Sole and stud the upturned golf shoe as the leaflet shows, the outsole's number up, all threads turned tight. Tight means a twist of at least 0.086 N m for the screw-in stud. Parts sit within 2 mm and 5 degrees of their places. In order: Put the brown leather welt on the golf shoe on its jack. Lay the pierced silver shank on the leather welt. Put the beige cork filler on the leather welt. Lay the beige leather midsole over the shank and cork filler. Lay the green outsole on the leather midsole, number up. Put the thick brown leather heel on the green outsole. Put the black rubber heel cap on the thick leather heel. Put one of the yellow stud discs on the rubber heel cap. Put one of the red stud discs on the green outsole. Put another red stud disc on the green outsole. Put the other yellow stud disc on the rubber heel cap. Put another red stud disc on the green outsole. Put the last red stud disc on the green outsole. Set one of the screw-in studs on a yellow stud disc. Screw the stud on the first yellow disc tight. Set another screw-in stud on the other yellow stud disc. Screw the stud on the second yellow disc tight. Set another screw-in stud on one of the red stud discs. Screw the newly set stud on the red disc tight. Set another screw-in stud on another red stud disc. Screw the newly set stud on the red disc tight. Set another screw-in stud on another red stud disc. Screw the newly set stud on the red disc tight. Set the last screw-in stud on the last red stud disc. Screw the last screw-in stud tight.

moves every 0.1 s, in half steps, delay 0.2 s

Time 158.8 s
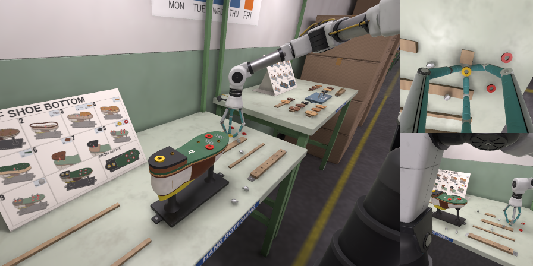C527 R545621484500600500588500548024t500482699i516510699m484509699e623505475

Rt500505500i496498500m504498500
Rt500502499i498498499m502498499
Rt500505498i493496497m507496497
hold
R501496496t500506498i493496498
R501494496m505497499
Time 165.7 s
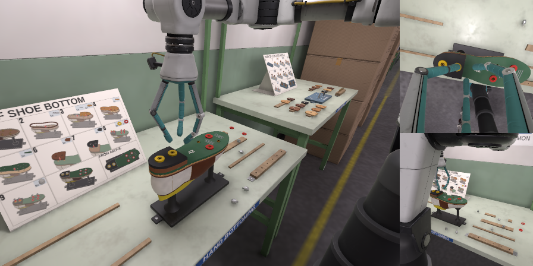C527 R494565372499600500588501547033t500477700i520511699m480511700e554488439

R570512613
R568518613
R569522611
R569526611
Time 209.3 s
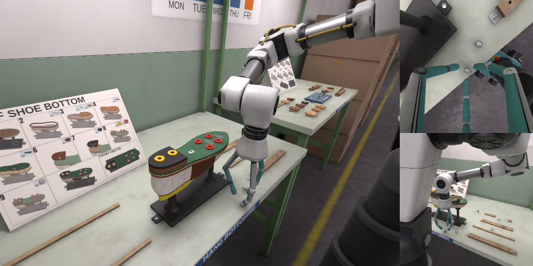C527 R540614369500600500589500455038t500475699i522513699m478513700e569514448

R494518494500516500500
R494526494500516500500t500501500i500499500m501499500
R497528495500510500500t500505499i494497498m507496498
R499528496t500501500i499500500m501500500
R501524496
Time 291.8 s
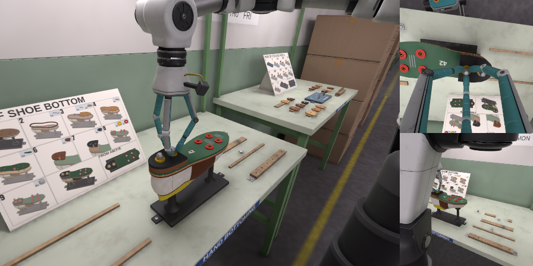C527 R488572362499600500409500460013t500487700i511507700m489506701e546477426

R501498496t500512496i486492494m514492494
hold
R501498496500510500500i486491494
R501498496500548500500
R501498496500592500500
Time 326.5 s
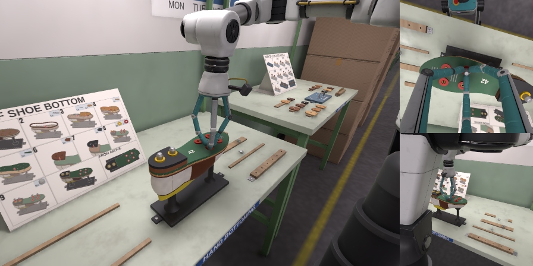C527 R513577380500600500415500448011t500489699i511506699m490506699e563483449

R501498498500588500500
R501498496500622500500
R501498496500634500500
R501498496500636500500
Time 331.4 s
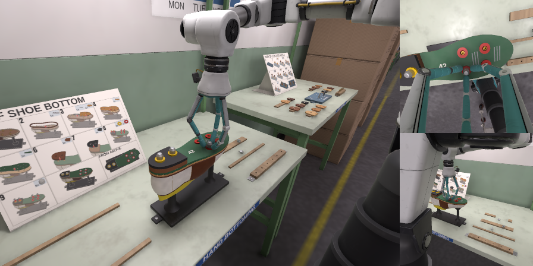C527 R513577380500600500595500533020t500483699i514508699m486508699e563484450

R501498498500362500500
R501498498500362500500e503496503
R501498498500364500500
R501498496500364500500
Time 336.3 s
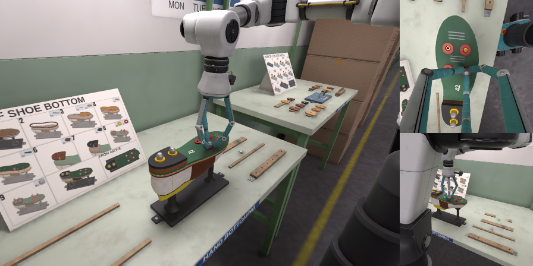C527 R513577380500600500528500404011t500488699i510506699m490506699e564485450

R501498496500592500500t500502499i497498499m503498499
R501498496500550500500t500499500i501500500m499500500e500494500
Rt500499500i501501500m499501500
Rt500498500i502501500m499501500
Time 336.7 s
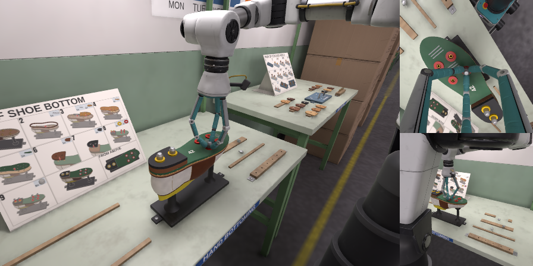C527 R513577380500600500460500408013t500487699i511506699m489506700e564486450

Rt500498500i502501500m498501500
Rt500498500
Rt500499500
R501496498500492500500t500499500i501501500
R501498498500456500500m499500500
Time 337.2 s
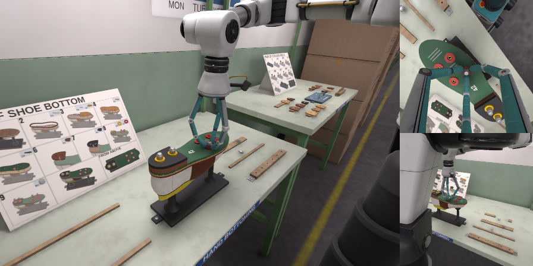C527 R513577380500600500458500409018t500485699i514508700m487508700e564485450

R501498498500412500500
R501498496502380501500
R501498496502366501500t500499501
R501498496500362500500
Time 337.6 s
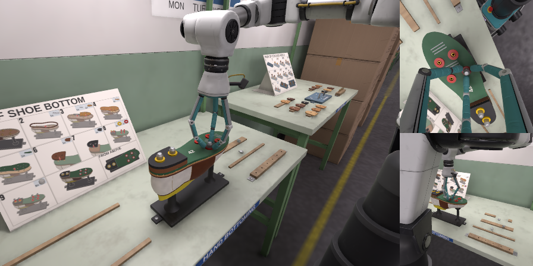C527 R513577380500600500487500401020t500484699i514508700m486508700e564485450

R501498498500362500500
R501498498500362500500
R501498498500362500500e500492500
R501498496500362500500
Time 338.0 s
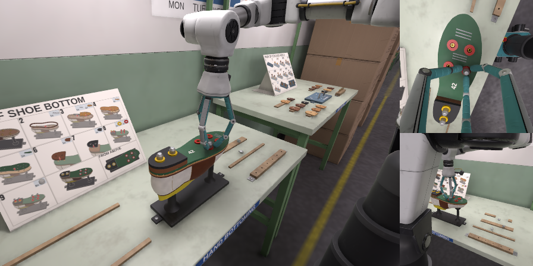C527 R513577380500600500563500422020t500483700i514508700m486508700e564485450

R501498496502362501500
R501498498502362501500
R503498499500362500500
R501498498500364500500
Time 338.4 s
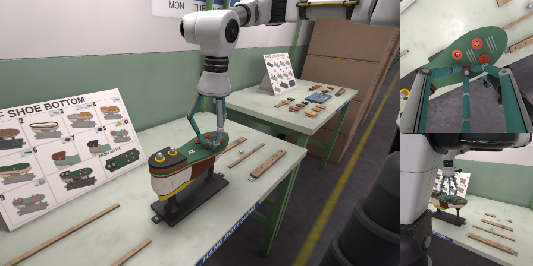C527 R513577380500600500600500502020t500483700i514508700m486508700e563484449

R501498496500364500500
R501498496500362500500e503496503
R501498496500362500500
R501498498500362500500
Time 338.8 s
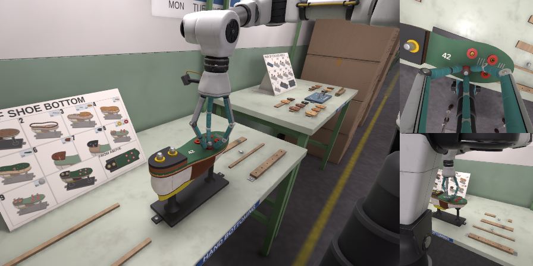C527 R513577380500600500568500574020t500483700i514508700m486508700e563485450

R501500498500362500500
R501498498500362500500
R501498498500362500500
R501498496500362500500e500494500
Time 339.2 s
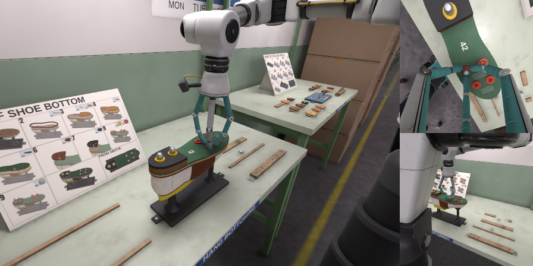C527 R513577380500600500503500600020t500483700i514508700m486508700e563484450

R501498496500362500500
R501498496500362500500
R501498498500362500500
R503498499500364500500
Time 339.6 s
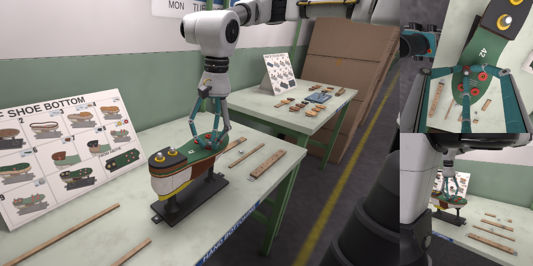C527 R513577380500600500429500571020t500483700i514508700m486508700e563484449

R501498498502364501500
R501498496502362501500
R501498496502370501500t500504500i497498500m503499500e500496500
R501498496500408500500t500506500i495497500m505497500
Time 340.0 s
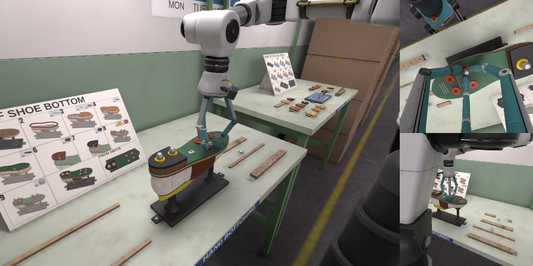C527 R513577380500600500401500488020t500483700i514508700m486508700e563484450

R501498498500452500500t500506500
Rt500506500i495497500m505497500
Rt500507497i493495497m508496497
Rt500512495i485491493m516492493
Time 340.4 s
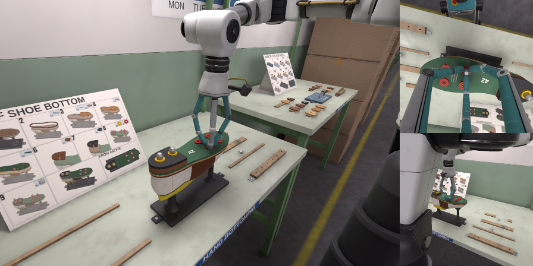C527 R513577380500600500414500450013t500487700i512507700m488506700e563483450

Rt500517492i478487489m522488489
hold
hold
R501496496500544500500
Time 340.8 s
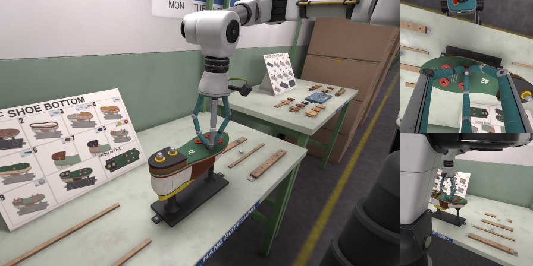C527 R513577380500600500414500449010t500489699i511506700m490506700e563483450

R501496496500588500500i479488490
R501496496500622500500
R501496496500630500500e503498503
R501496496500632500500
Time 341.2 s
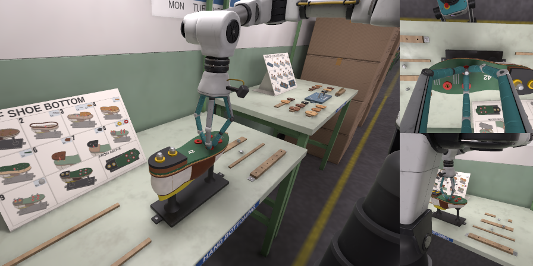C527 R513577380500600500401500486010t500489699i511506700m490506699e563484450

R501496496500634500500
R501496498500634500500i478489490m520489491
R501496498500634500500
R501496498500634500500e500498500
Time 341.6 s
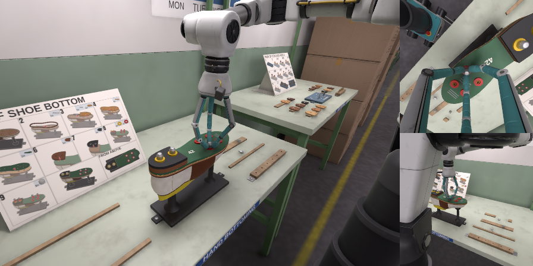C527 R513577380500600500415500552010t500489699i511506700m490506699e563484450

R501496498500634500500
R501496498500634500500
R501496498500634500500
R501496498500634500500i476492490
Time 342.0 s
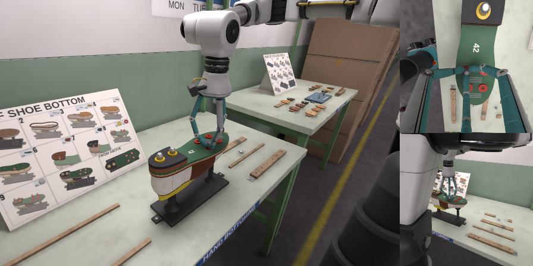C527 R513577379500600500486500599011t500489699i512504700m491507699e563484450

R501496498500634500500
R501496498500634500500i475494490m518485491
R500496500500634500500t500515495i475494490m516482491e503496503
R501496498500634500500m513478491
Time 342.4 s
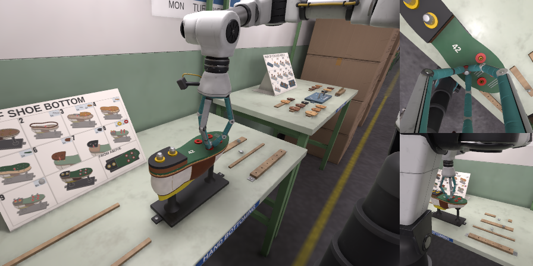C527 R513577379500600500552500585011t500489699i512504699m493511699e563484450

R501496498502636501500i474496490m511475491
R501496496502636501500i476496491m507475492
R501496496500632500500t501511496i484499494m501480495
R501496496500618500500t501512496i483499494m502479495
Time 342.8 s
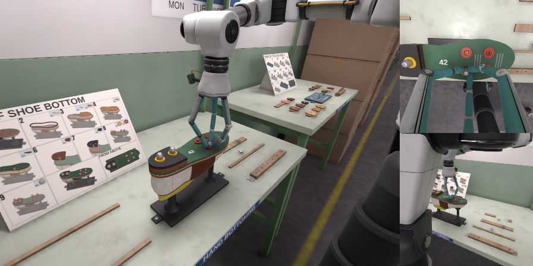C527 R513577380500600500597500523009t500488699i510504699m497511698e564484450

R501496496500604500500t501513496
R500496494500594500500t501515495i483499494m505476494
R499496491500590500500t501517494i482499493m507474492
R497496491499590502500t501517493i482500493m507473491e499498497
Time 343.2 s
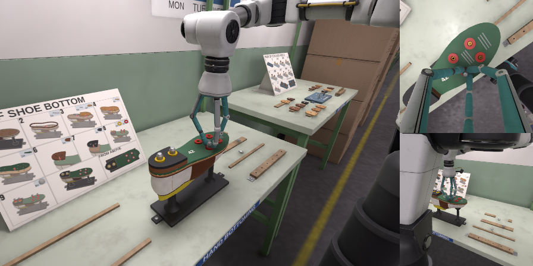C527 R513577381500600500587500450007t500489699i507502698m496511698e564485450

R495496490499588502500t501517493m506474492e499496497
R494496492499588502500t501517494
R492494491499588502500
R492494491499588502500t501515494i483502494m501476494
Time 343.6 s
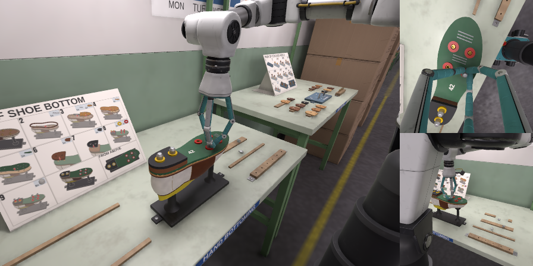C527 R514577380500600500556500417004t500491698i505502697m499510697e564485450

R492494491499584502500t501515494i482503494
R490494492499560502500t501517494i481503494m500476495
Rt501516494
Rt502516494m498478496
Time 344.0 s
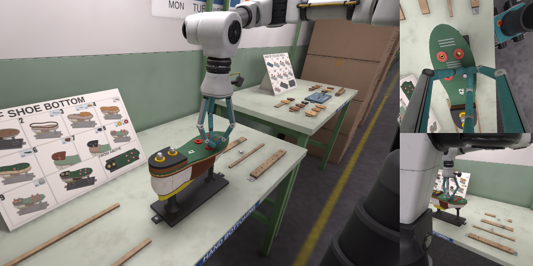C527 R514577380500600500509500400001t500492698i505500696m504508696e564485450

Rt502515494i481503494
Rt502516494
Rt501512496i485503496m502489497
Rt500504499i495501499m500494499
Rt500499500i500501500m499500500
Rt500499500i500501500m498500500
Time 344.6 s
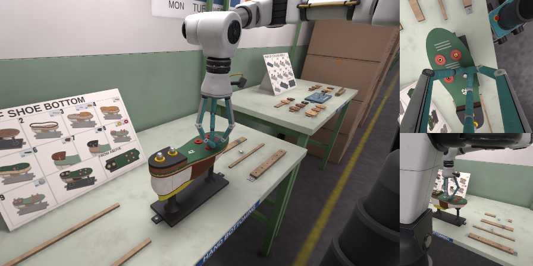C527 R514577380501600500500500400002t500492698i505499697m505508696e564486450

Rt500499499i500502499m497501500
Rt500499499i499502499m496501501
Rt500496499i501506499m488502502
Rt500493501i503509501m481504504
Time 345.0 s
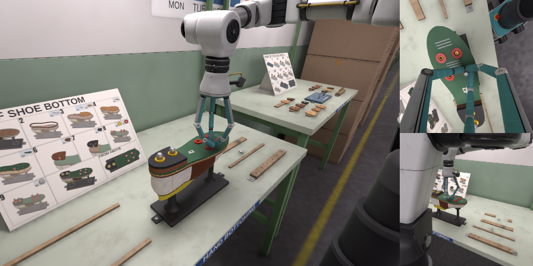C527 R513577380500600500500500400009t500488699i510499698m506510695e563486449

Rt500492501i504511502m476501505
Rt500497501i504508502m480501504
Rt500501500i502502501m494497501
Ri501499501m502497500
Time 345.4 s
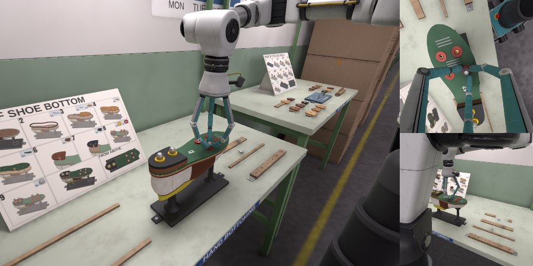C527 R512577380500600500500500400025t500480699i514509699m485512699e563485450

Ri500498500
hold
Rm501500500
hold
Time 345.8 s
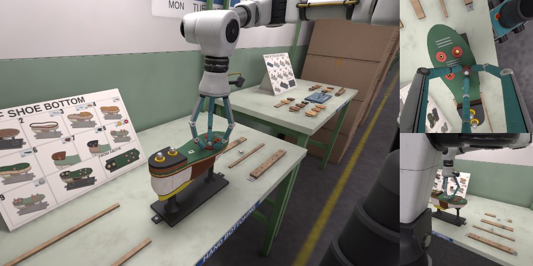C527 R513577380500600500500500400025t500482699i516510700m483509700e564485450

hold
R501498496500456500500
R501498496500410500500
R501498496500376500500
R501498498502366501500e500496500
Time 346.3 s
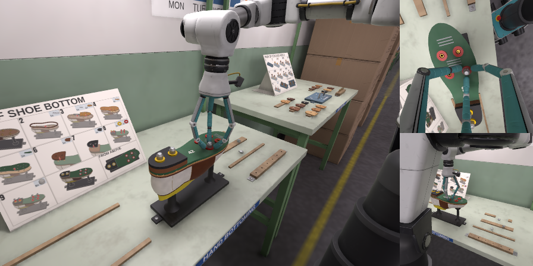C527 R513577380500600500512500401024t500482699i516509699m484509700e564486450

R501498498502364501500
R501498498502362501500
R501498496500362500500
R501498496500364500500e500494500
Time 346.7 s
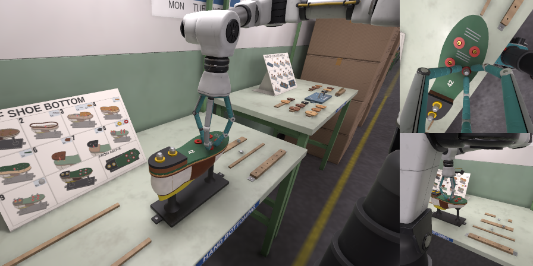C527 R513577380500600500584500446024t500482699i516509699m484509700e564485450

R501498496500364500500
R501498496500364500500
R503498499500362500500
R503498499500362500500
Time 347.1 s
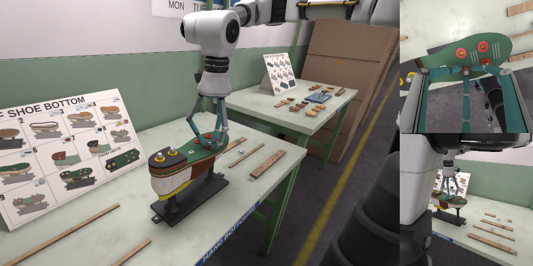C527 R513577379500600500599500514024t500482699i516509699m484509700e563484450

R501498498502362501500
R501498498502370501500e499496497
R501498496500408500500
R501498496500452500500
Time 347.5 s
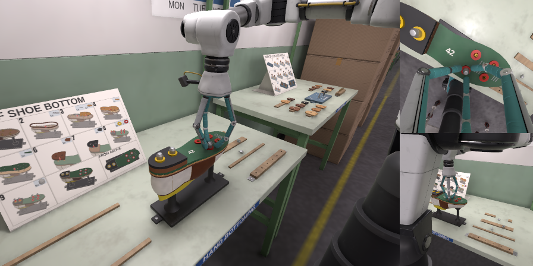C527 R513577380500600500558500581024t500482699i516509699m484509700e564485450

hold
R501498498
hold
hold
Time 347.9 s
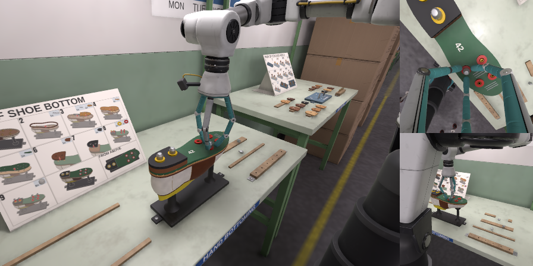C527 R513577380500600500531500595024t500482699i516509699m484509700e563484450

hold
R499498497t500502500i498499500m503498500
Rt500504500i496498500m505497500
hold
Rt500504500i496498500m505497500
Rt500504501i496498501m501500500
Ri496497500
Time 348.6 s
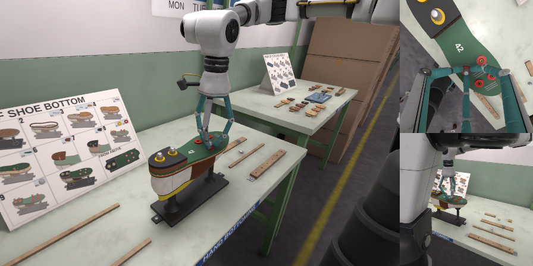C527 R513577380500600500531500595016t500485699i512508699m488507700e563484450

Rt500501500i499499500m503498499
Rt500506497i492494496m512493496
Rt500511495i486491493m518489493
hold
Ri486492494m516491493
Rt500511496
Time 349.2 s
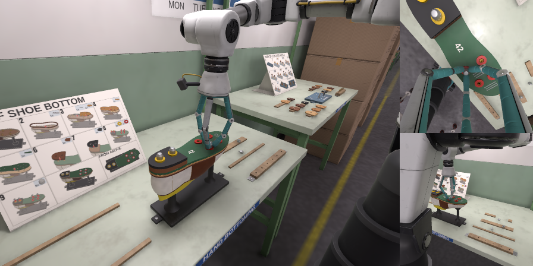C527 R513577380500600500531500595011t500488699i509506699m489506700e563484450

Rm517490493
Ri486491494
Rt500512496i485491494
Ri485491493m518489492
R501498496500504500500t500513495i484491493
R501498496500524500500i484490493m519489492
R501498496500548500500
R501498496500566500500t500513495i483490492m519488491
R501498498500574500500i481491492
R501498498500576500500t500514495i479492491m517486491
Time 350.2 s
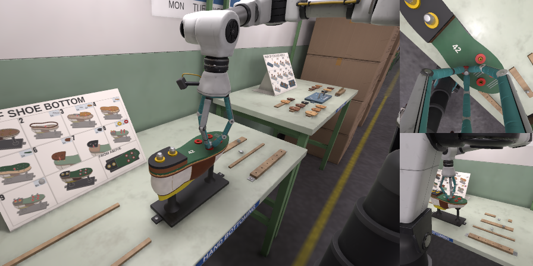C527 R513577380500600500551500586010t500489699i511505699m491507699e563484449

R499498497500576500500i478493491m516484492
R499498497502576501500i476494491m515483492e501494503
R501498498502572501500i475496491m514481492
R501496496500552500500t500512496i479499493m511481493
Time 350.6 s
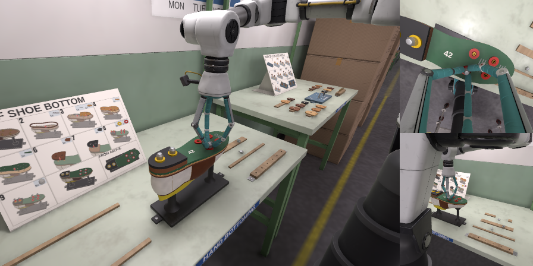C527 R513577379500600500580500560010t500489698i511502699m493509699e563485450

R501496496500528500500t500510496i482503494m508480494
Rt500512496i479503493m509478493
Rt500514495i476502492m511475492
Ri475503492m511474491
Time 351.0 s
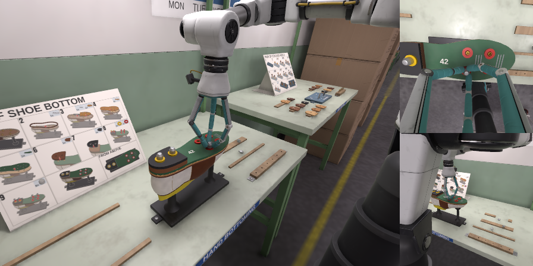C527 R513577380500600500594500535010t500489698i511501699m494510699e563484449

Rt500511496i484497494m512486494
Rt500504499i494501498m503493498
Rt500499500i501500500m499500500
Rt500498500i501501500m498500500
Rt500498500i501501500m498500500
Rt500498500i501502500m497500500
Rt500496500i503505500m494501500
Ri503507500m493500500
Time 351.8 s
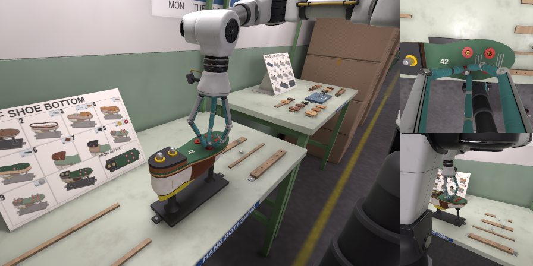C527 R513577379500600500594500535015t500486699i514501699m492512699e563484449

Rt500497500m494499500
Rt500498501m497498500
R501496498t500496501i502503501m496500500
R503478499t500493500i505504500m494502500
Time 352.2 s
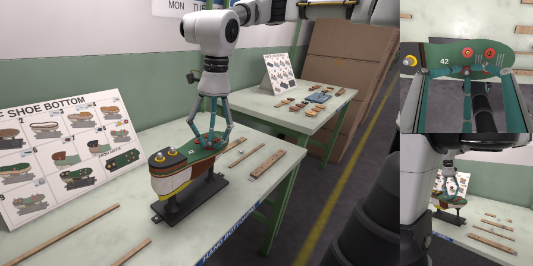C527 R513576379500600500594500535024t500482699i517508699m485511699e563484449

R506456506t500494500
R520446530500492500500
R538450559500484500500i501501500
R554466587500472500500
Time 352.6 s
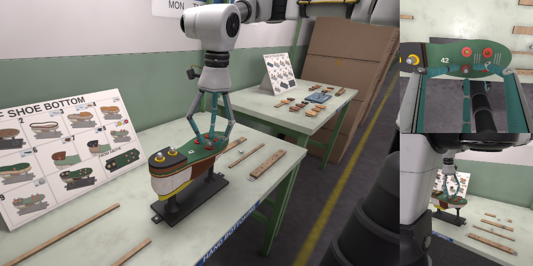C527 R513573380500600500594500535036t500475699i521512699m479513699e564483450

R565480603500464500500
R569492611500456500500
R568498613501452498500e619498568
R568504613501448498500e620500558
